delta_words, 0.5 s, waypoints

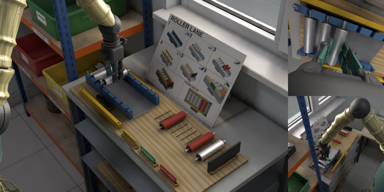R -170 1037 1426, -1 100 0, 61 1 -79, 29. Camera 1128, -3 63 78, 100 5 0

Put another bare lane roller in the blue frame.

R down 8 near 1 tipaway 0 close 10
